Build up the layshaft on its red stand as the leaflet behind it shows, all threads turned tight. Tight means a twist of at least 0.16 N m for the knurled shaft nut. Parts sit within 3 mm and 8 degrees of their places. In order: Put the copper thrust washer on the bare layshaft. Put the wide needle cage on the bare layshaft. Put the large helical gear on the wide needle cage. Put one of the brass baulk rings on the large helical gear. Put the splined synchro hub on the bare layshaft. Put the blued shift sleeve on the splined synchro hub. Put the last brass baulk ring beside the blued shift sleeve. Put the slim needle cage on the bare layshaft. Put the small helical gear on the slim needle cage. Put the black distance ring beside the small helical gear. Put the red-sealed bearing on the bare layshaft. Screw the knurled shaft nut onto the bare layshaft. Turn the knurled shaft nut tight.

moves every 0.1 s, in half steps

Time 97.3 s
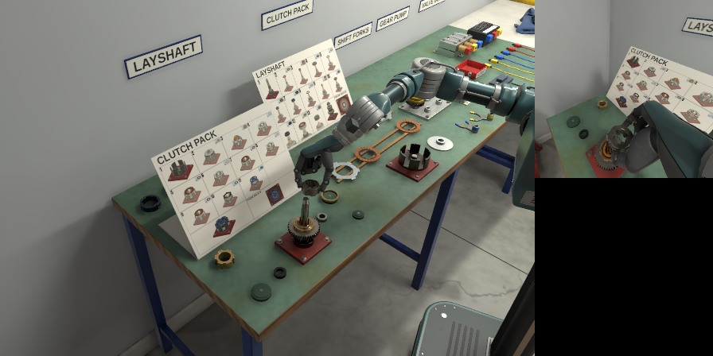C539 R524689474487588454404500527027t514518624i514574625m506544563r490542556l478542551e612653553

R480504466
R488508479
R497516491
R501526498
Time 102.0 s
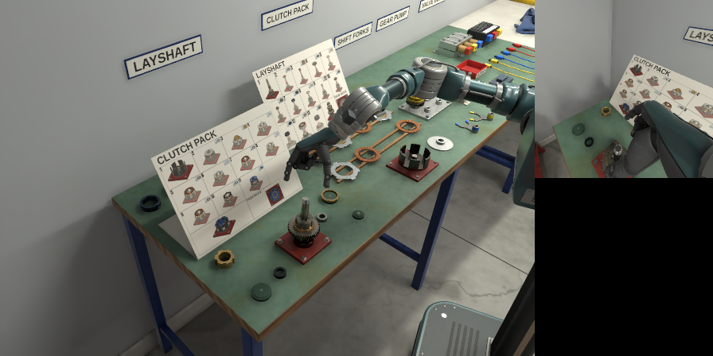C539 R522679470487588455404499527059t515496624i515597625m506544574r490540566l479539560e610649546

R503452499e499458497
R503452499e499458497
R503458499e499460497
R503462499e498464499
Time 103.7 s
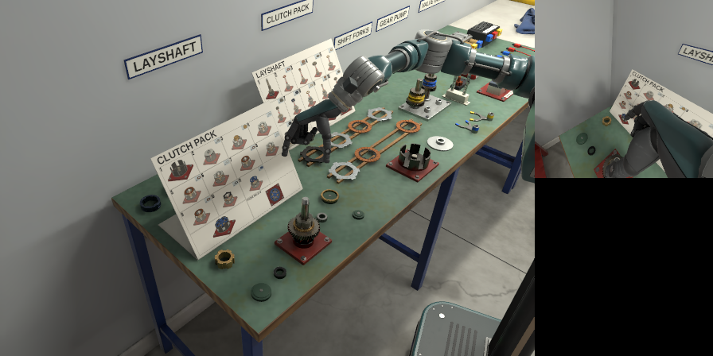C539 R519661469487588454403499526059t515496624i515597625m506544574r490540566l479539560e607629546

B521513507
B525516509
B530519511
B534521512
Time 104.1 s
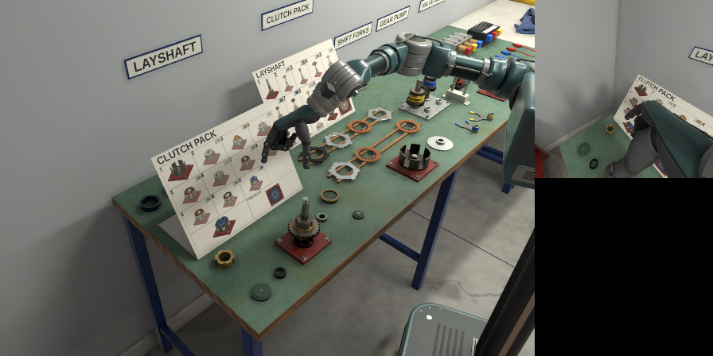C539 R506661463489588454403499523059t515496624i515597625m506544574r490540566l479539560e593629542

B538523513
B541525515
B544528516
B547529517
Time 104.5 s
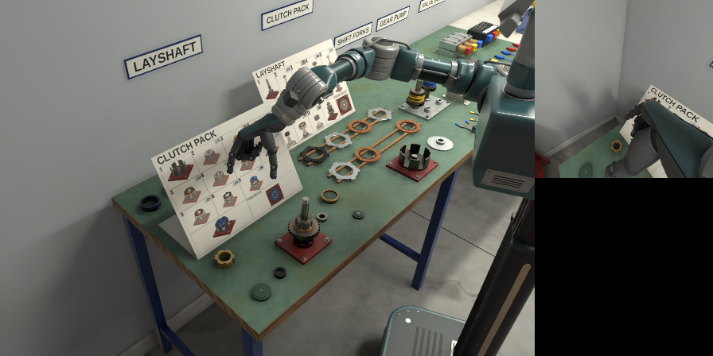C539 R486661453491588454402499519059t515496624i515597625m506544574r490540566l479539560e571629536

B549531518
B550532519
B551533519
B552532519
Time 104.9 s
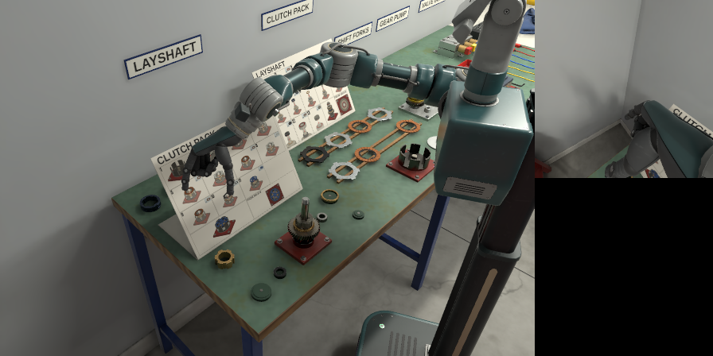C539 R462661438493588453401500513059t515496624i515597625m506544574r490540566l479539560e543629527

B552532519
B552532518
B551532518
B550531518
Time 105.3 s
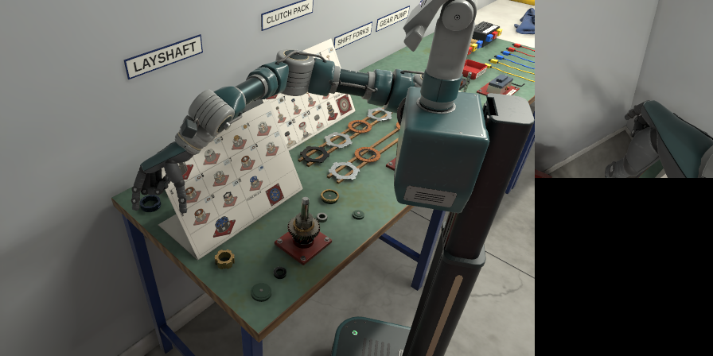C539 R439661423496588453400500508059t515496624i515597625m506544574r490540566l479539560e514629516

B547530518
B545528516
B541526515
B538524514
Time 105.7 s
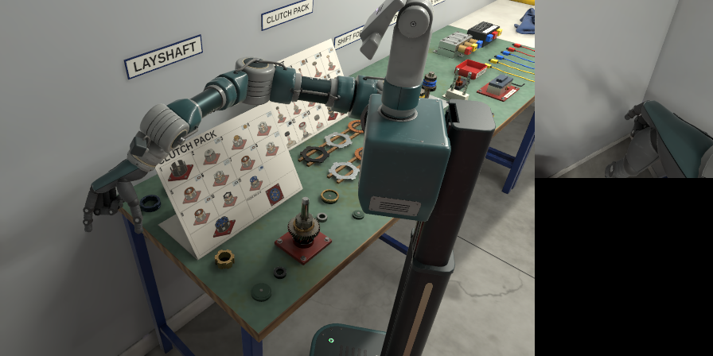C539 R420661408498588453400500503059t515496624i515597625m506544574r490540566l479539560e490629504

B534521513
B531519511
B526516509
B521513507
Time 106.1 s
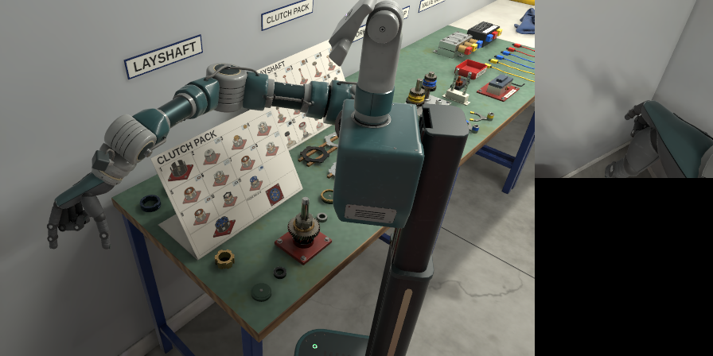C539 R408661398500588453400500500059t515496624i515597625m506544574r490540566l479539560e474629496

B516510506
B512507504
hold
hold
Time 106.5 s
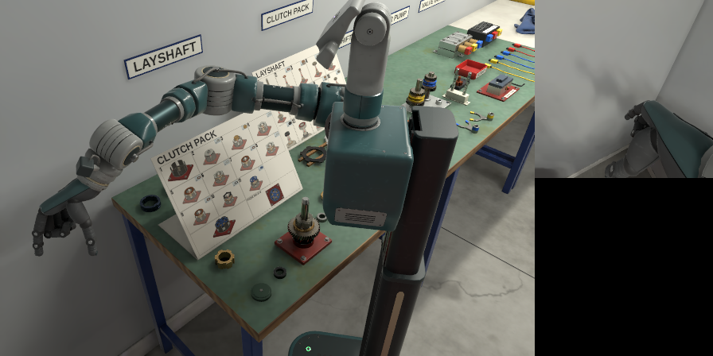C539 R404661395500588453400500499059t515496624i515597625m506544574r490540566l479539560e468629493

hold
hold
hold
hold
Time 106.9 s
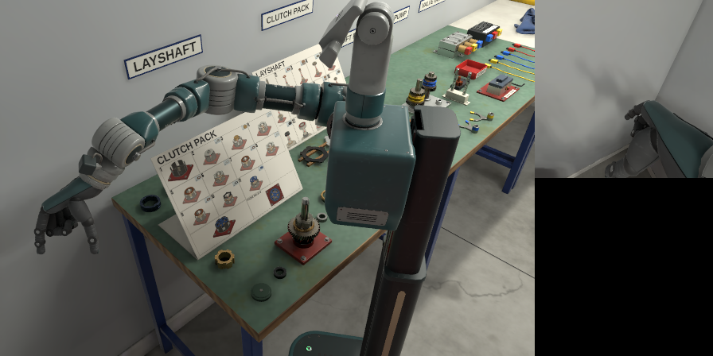C539 R404661396500588453400499499059t515496624i515597625m506544574r490540566l479539560e468629493

hold
hold
hold
R503498518
R503496541
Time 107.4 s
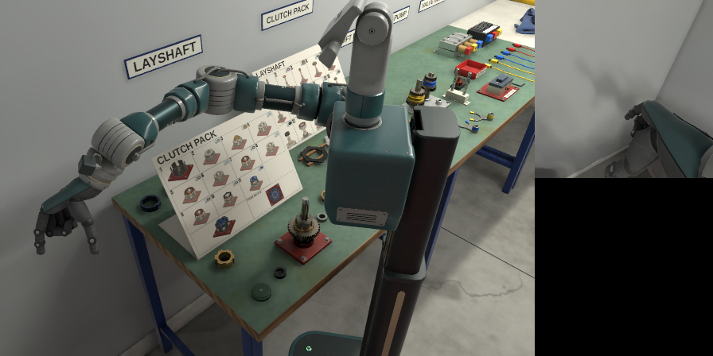C539 R404661396500588453400499499059t515496624i515597625m506544574r490540566l479539560e468629494

R503494575500502500500
R503494600500504500500
R503492614500506500500
R505492615500506500500
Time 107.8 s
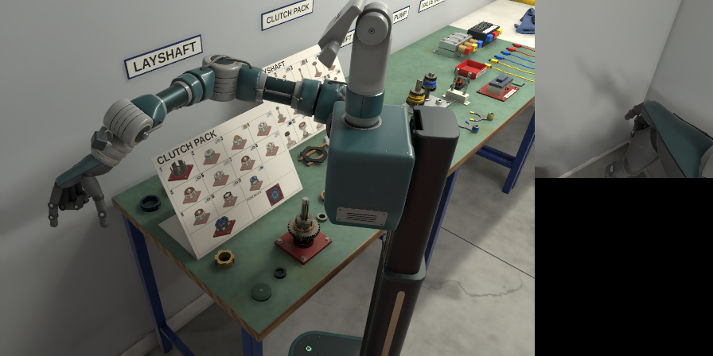C539 R404660416498588453400499502059t515496624i515597625m506544574r490540566l479539560e470629512

R505494613500506500500
R505496613500506500500
R505496613501508498500
R503494613501508498500
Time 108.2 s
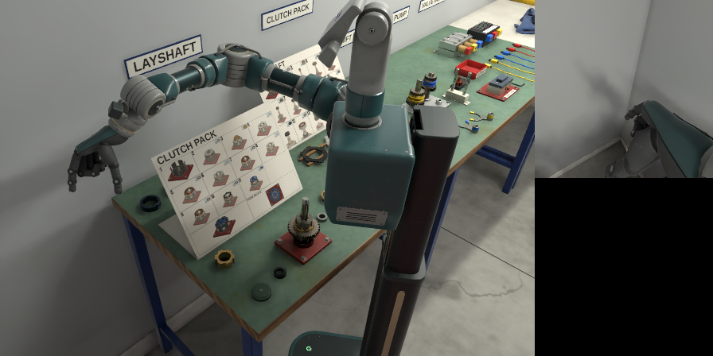C539 R405659441496588452400499507059t515496624i515597625m506544574r490540566l479539560e477630531

R504494611502508501500
R503496613502506501500
R503498613500506500500
R503500613
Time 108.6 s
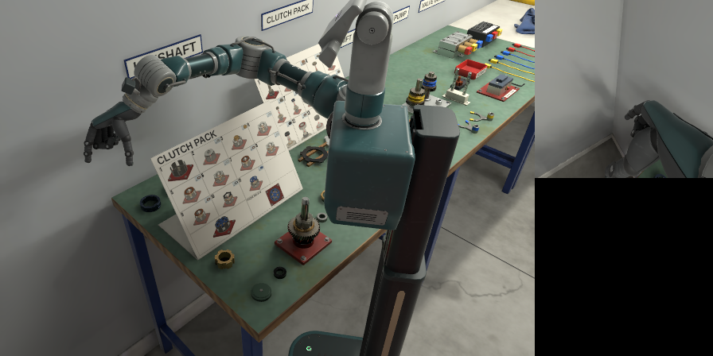C539 R405658465493588453401499512059t515496624i515597625m506544574r490540566l479539560e487632547

R504500611
R504502611
R503514608
R502530604
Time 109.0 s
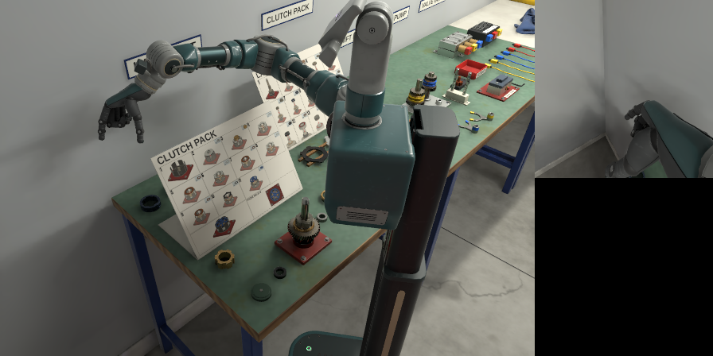C539 R406660490493588453401499513059t515496624i515597625m506544574r490540566l479539560e499636559

R502554589e545528536
R502570572e536528526
R502566545
R503548522
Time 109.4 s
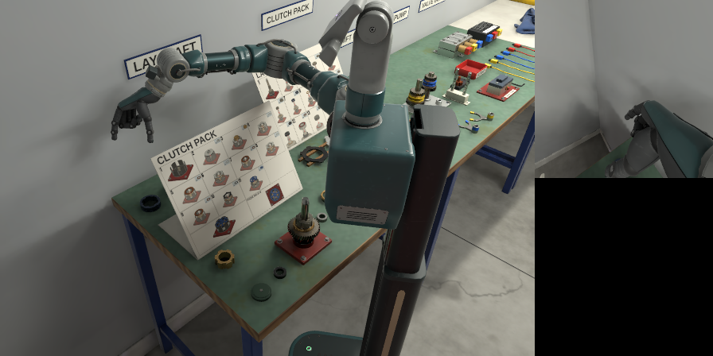C539 R406673506494588453401500513059t515496624i515597625m506544574r490540566l479539560e507642565

R503522505
R503508499
hold
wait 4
R502496494
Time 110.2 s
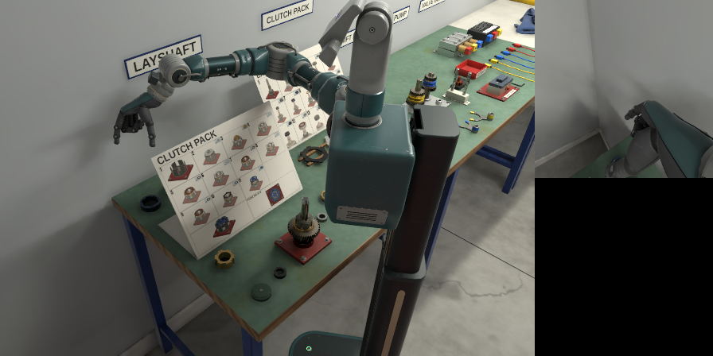C539 R406676507493588453401500513059t515496624i515597625m506544574r490540566l479539560e507643565

hold
hold
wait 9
R502498494
hold
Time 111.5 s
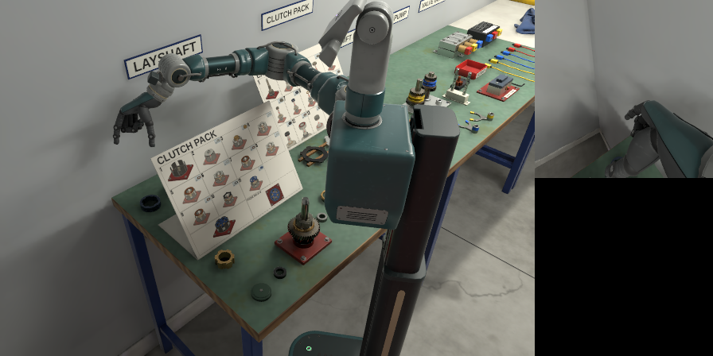C539 R406675507493588453401499513059t515496624i515597625m506544574r490540566l479539560e507643565

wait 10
R501500496
hold
hold
hold
R504498495
hold
hold
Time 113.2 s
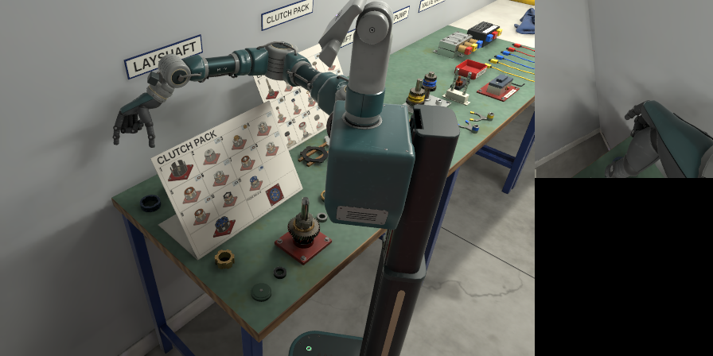C539 R406676506493588453401500513059t515496624i515597625m506544574r490540566l479539560e507643565

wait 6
R501498496
hold
hold
R501500496
hold
hold
hold
hold
hold
R502498494
hold
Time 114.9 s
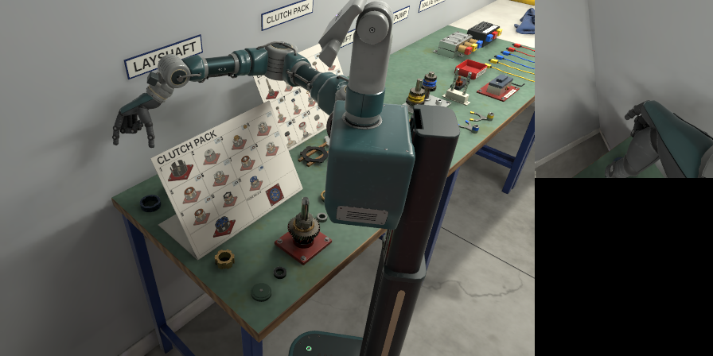C539 R406676506493588453401500513059t515496624i515597625m506544574r490540566l479539560e507643565

hold
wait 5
R501500498
R499506497500502500500
R493518496500506500500e496498499
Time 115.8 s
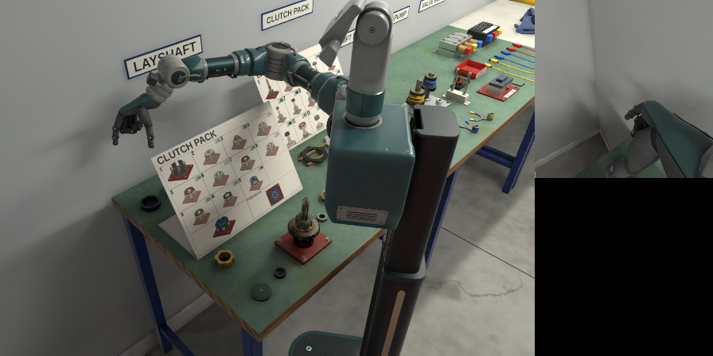C539 R405676506493588453401500513059t515496624i515597625m506544574r490540566l479539560e506643564

R487534496500510500500e491496495
R480550496501514503500e487498494
R478562495503516503500e482496490
R478572495503516503500
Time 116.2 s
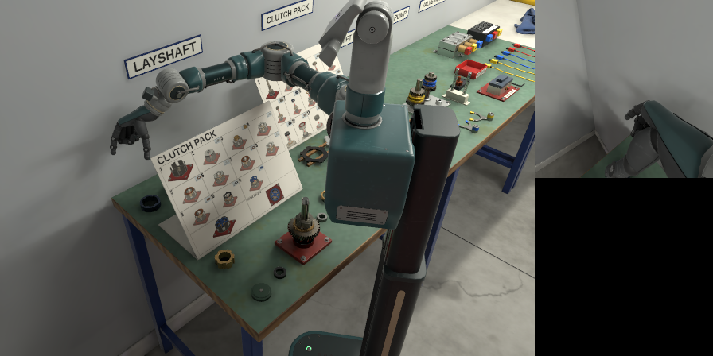C539 R401686505488588454403498522059t515496624i515597625m506544574r490540566l479539560e504642563

R482578498503514505500
R489586501501512504500
R497584503501508504500
R504582506501504504500e484468491
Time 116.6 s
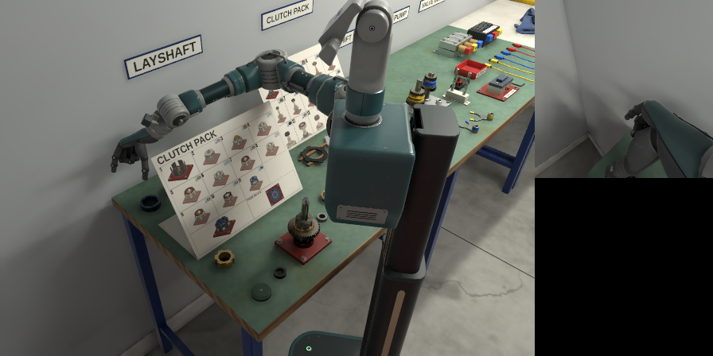C539 R398704506482588456405496530059t515496624i515597625m506544574r490540566l479539560e502650561

R513576506
R519568513500498500500
R527568515499496496500
R527552515499496496500
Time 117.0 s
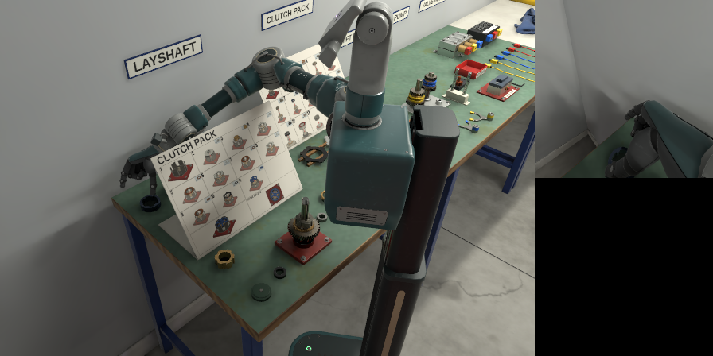C539 R401719508483588456404496529059t515496624i515597625m506544574r490540566l479539560e501648561

R526540511499496496500
R521528507499496496500
R511514504499498496500
hold
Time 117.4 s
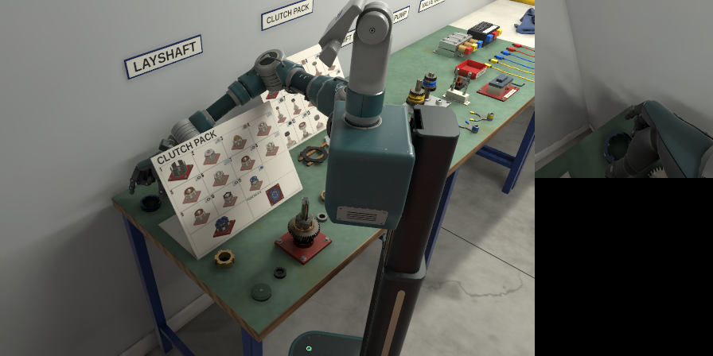C539 R405726511487588455404499527059t515496624i515597625m506544574r490540566l479539560e503649562

hold
R503498497
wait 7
R503500499
hold
hold
hold
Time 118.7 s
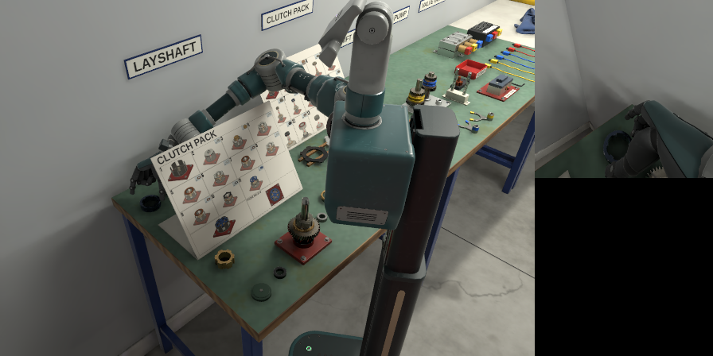C539 R405726511487588455404500527059t515496624i515597625m506544574r490540566l479539560e503649562

R503498497e493490496
Re484472491
Re477460486
R501500496
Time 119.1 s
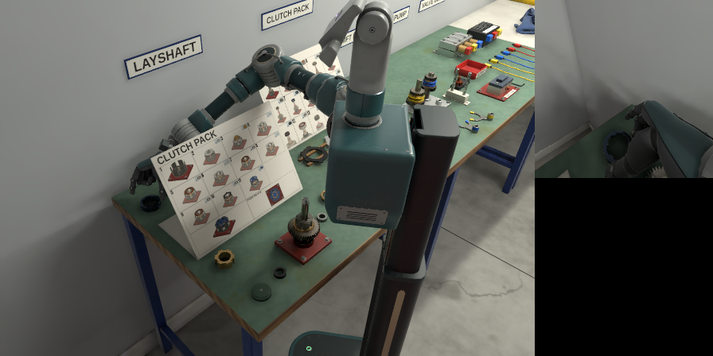C539 R405726511487588455404500527059t515496624i515597625m506544574r490540566l479539560e500644560

hold
hold
hold
hold
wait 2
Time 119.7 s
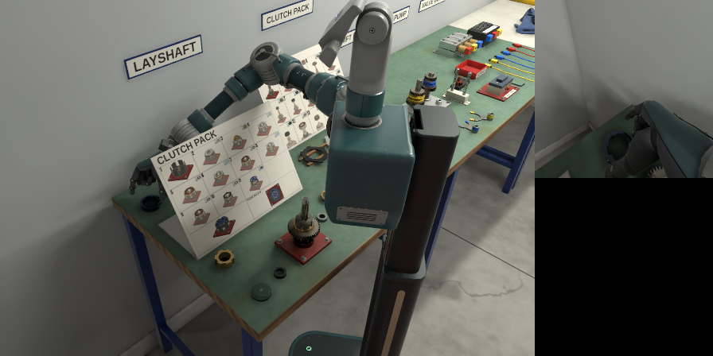C539 R405726511487588455404500527059t515496624i515597625m506544574r490540566l479539560e500643560

R506518496500490500500t500505500i500495500
R508538496500484500500
R505538497499488502500i500496500
R505528497501494503500t500504500i500496500e497524497
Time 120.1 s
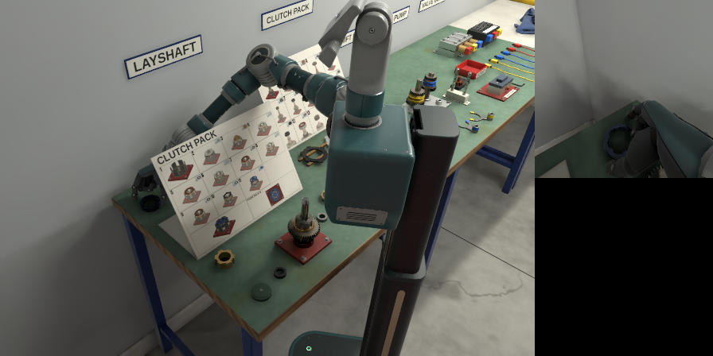C539 R406732510490588454402499519051t515501624i515592625m506544574r490540566l479539560e497644558

R505516497r500500499l500500499e500524500
R505506497500500500500t500510500i500490500m500500498r500500498l500501498
Rt500501500i500499500m499500500r500500499l501500500
Rt500509500i500492500m500500499r500500499l501500499
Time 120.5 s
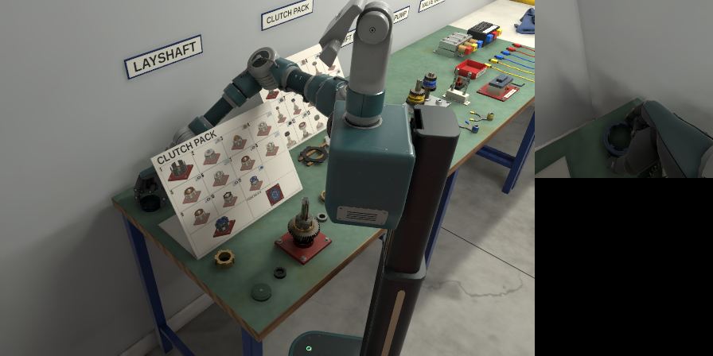C539 R406734510491588454402499518043t515506625i515586626m506544574r490540565l479539559e498647558

Rt499501500i500498500m500500501r500500501l500500501
Rt499504500i500496500
Rt499503500i500500499l500500501
Ri500500499
Rt499504500i500501500
Rt499504500
Rt499504500
Rt499504500
Rt499502500i500497500
Rt500510499i501489499m500500498r500500498l500500498
Rt500518498i501482498m500500497r500500497
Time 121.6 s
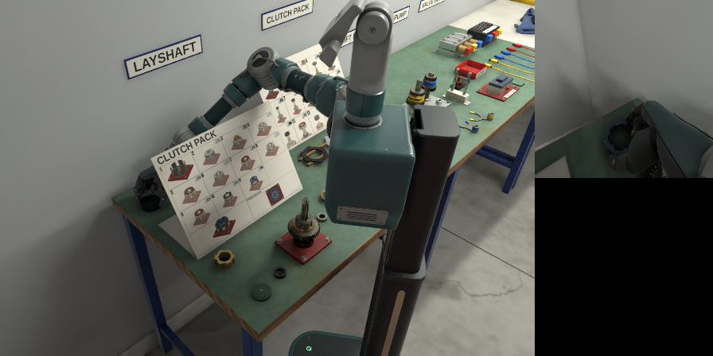C539 R406734510491588454402499518036t516511624i515581625m506544573r490540565l479539559e498646558

Rt501521497i502481497m500500497l501500497
R501496498t500523497i502480497m500500497r500500497l501501497
R501482498i502480497m500500497r500500497e503494503
R501460496m500500497r500500497l501500498e511490510
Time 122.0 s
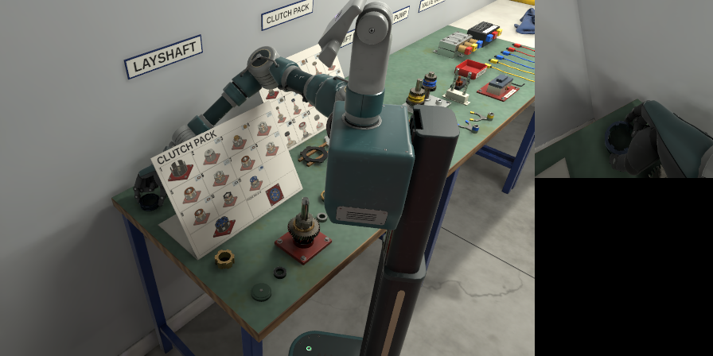C539 R406732511491588454402499518035t515512624i515580625m506544569r490540561l479540555e498646558

R504426495t502521497m500500497r500500497l500500498e523478520
R506400496e525462519
R504388495m500500497r500501497l500500498
R504386495
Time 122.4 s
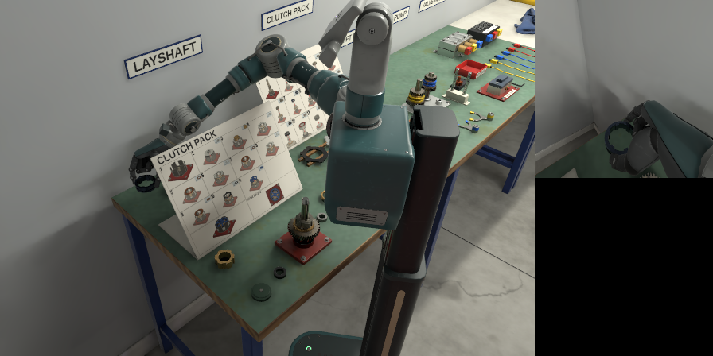C539 R406711511490588454402499519035t515512624i515580625m506544566r490541558l479540553e503639562

R504386495m500500497l500501498
R503388497
R503388497m500501498r499501499
R503386497e516462503
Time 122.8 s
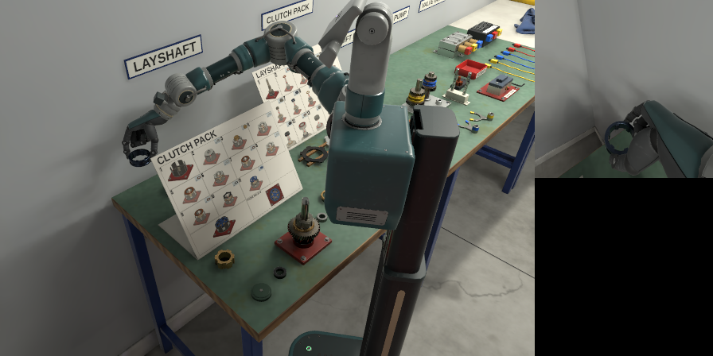C539 R406688511490588454402499519035t515512624i515580625m506544563r490541557l478541552e508630564

R503386497l500501499e515460501
R503388497r500501499e509462497
R503390497e508466494
R502394494e506470494
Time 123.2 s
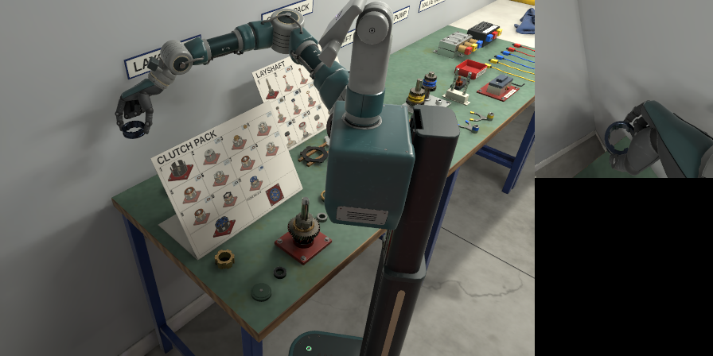C539 R407664511490588454402499519035t515512624i515580625m506545563r490542556l478542551e511621564

R501418496e501476492
R503444497
R503474499
R501490498500498500500
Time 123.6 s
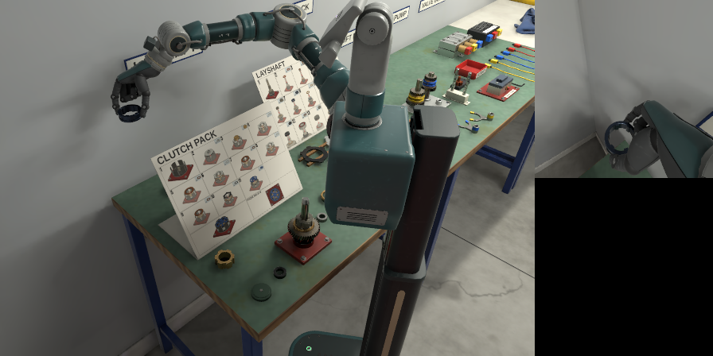C539 R407654511490588454402499519035t515512624i515580625m506545563r490542556l478542551e512617563

hold
Rt503521497r500501500
hold
hold
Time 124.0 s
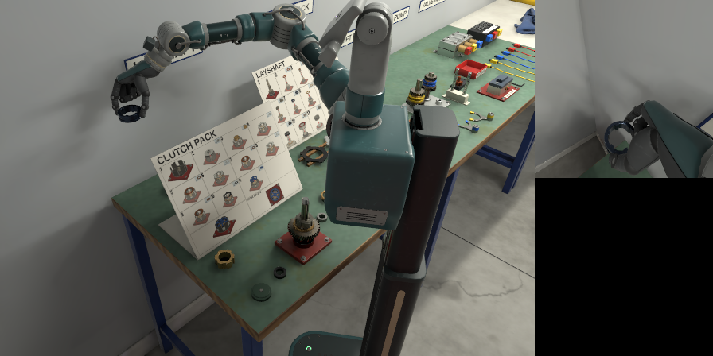C539 R406655511491588454402499518035t516512624i515580625m506545563r490543556l478542551e512617563

R503498497
R502498494
hold
hold
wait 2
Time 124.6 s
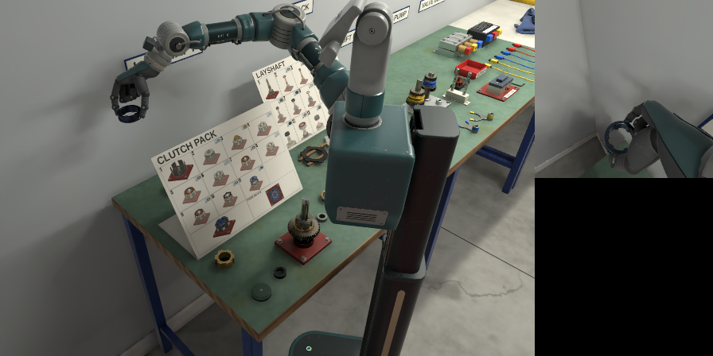C539 R406654510491588454402499518035t516512624i515580625m506545563r490543556l478542551e511617563

B495499501
B486497501
R507496498 B476494503
B467492503
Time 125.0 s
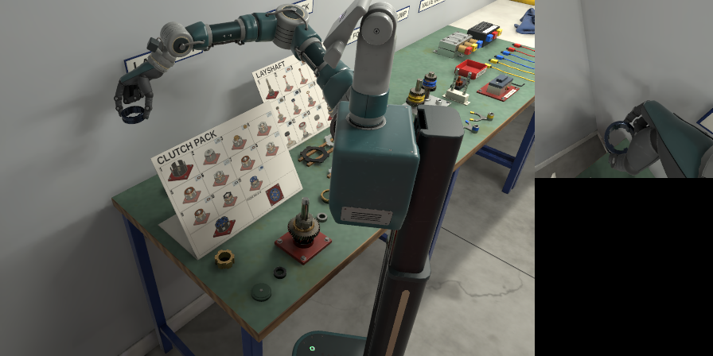C539 R411655510491588454402499517035t516512624i515580625m506545563r490543556l478542551e517617563

B458490505
B451489505
B444487507
B439486507
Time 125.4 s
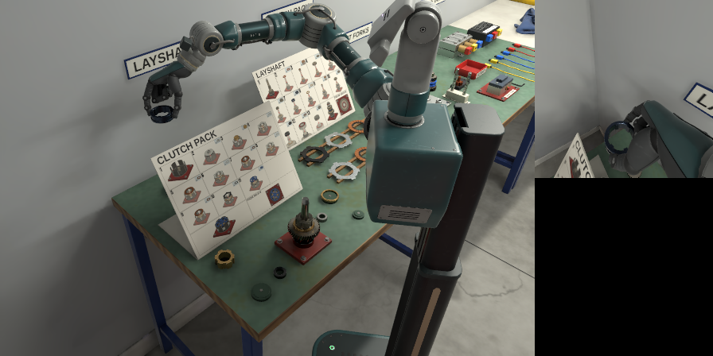C539 R431654509492588454401499516035t516512624i515580625m506545563r490543556l478542551e535617564

B436485508
B434484507
B432483508
B431484508
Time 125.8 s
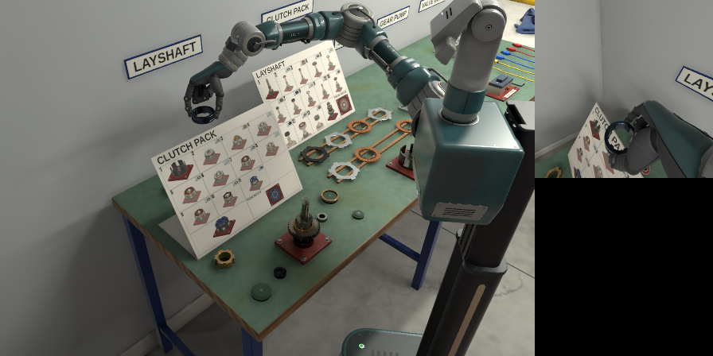C539 R459654508493588454401499514035t516512624i515580625m506545563r490543556l478542551e561617565

B433484508
Rt500521497 B437485507
B441486507
B446488506
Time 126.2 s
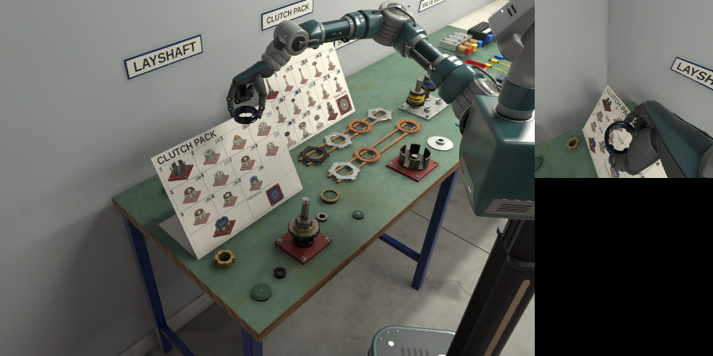C539 R486654508494588453401499512035t516512624i515580625m506545563r490543556l478542551e587617567

B453489506
B461491505
B470493504
B479495502
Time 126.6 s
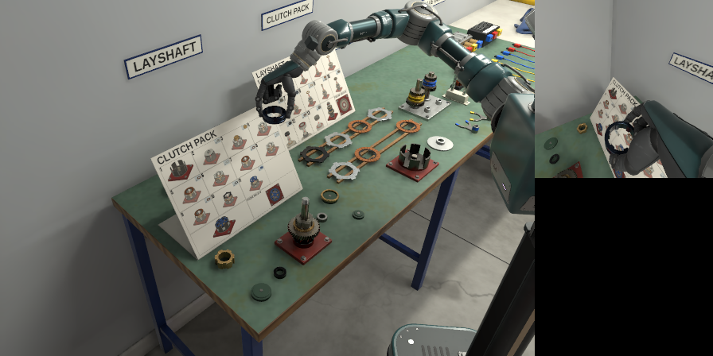C539 R503654508494588453401499510035t515512624i515580625m506545563r490543556l478542551e603617568

B488497501
hold
hold
hold
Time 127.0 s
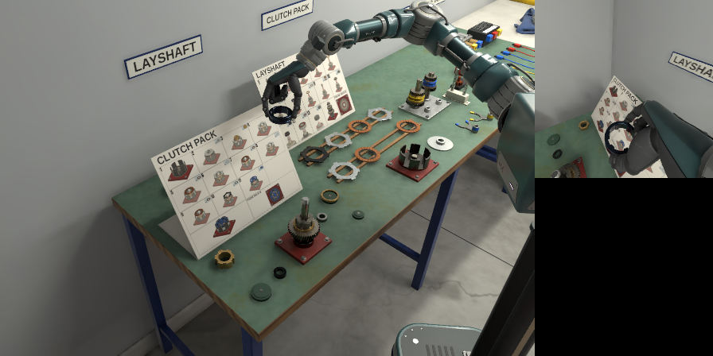C539 R505655508495588453400499510035t515512624i515580625m506545563r490543556l478542551e605617568

hold
hold
hold
hold
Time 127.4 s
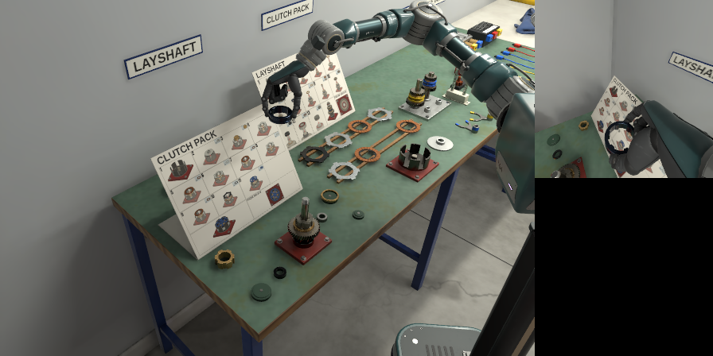C539 R506654508494588453400499510035t515512624i515580625m506545563r490543556l478542551e606617568

hold
R507510485
R516522471
R527542450500504500500
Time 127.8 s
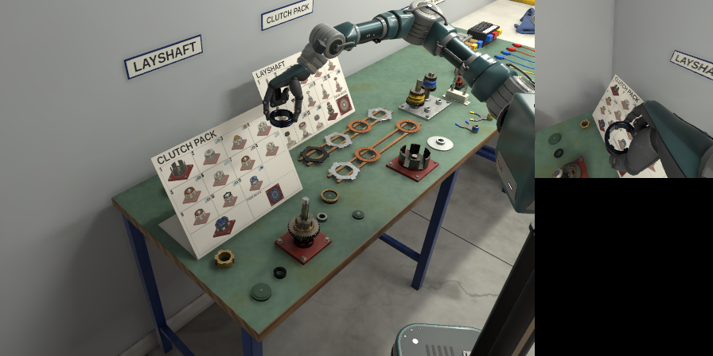C539 R507657505495588453400499510035t515512624i515580625m506545563r490543556l478542551e606617568

R534556433500510500500t503521497
R539568424500516500500
R540570423500520500500
R540570423500522500500
